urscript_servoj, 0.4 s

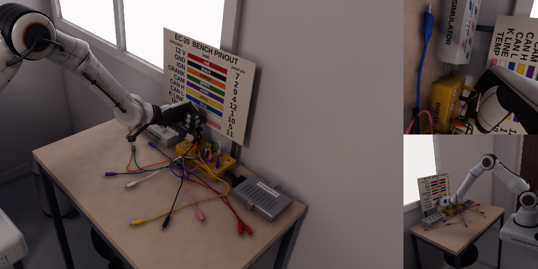R joints -4 46 98 54 -42 -86, 831 -87 78, 39 -77 -50, 89 45 0, 0, tips 22 56 154, 26 76 156, 9 64 89, -14 61 80, -31 59 73. Torso joints 581. Base. Camera 54 -709 778, 64 52 -57, 66 -75 6
servoj([-0.0711, 0.8022, 1.7088, 0.9377, -0.7304, -1.4945])
rq_move(255)
set_thumb([0.022, 0.056, 0.154])
set_index([0.026, 0.076, 0.156])
set_middle([0.009, 0.064, 0.089])
set_ring([-0.014, 0.061, 0.080])
set_little([-0.031, 0.059, 0.073])
set_torso([0.581])
set_base([0.000, 0.000, 0.0000])

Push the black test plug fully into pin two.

servoj([-0.0747, 0.7993, 1.7094, 0.9512, -0.7344, -1.5103])
rq_move(245)
set_thumb([0.024, 0.047, 0.155])
set_index([0.025, 0.087, 0.156])
set_middle([0.008, 0.062, 0.103])
set_ring([-0.014, 0.057, 0.092])
set_little([-0.030, 0.056, 0.081])
set_torso([0.582])
set_base([0.000, 0.000, -0.0007])
